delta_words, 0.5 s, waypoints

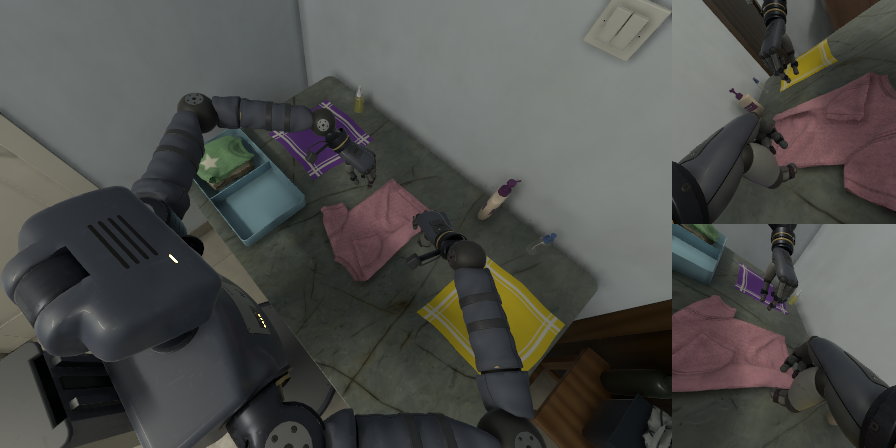R 211 761 341, -3 98 18, -22 -18 96, 15, tips 15 26 125, 15 68 125, 7 43 74, -10 40 66, -21 39 59. L 67 774 518, 16 98 -9, -86 19 47, 14, tips 15 -26 125, 15 -67 126, 6 -43 74, -10 -40 66, -21 -39 59. Base. Camera 876, -2 90 44, 100 2 0

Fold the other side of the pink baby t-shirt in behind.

R left 125 up 3 near 10 ccw 2 close 1t500500500i500500500m500500499r500500500l499500500 L right 58 down 9 away 49 tipaway 3 ccw 3 tipleft 5t500499500i500500500m500500500r500500500l501500500 B500500500
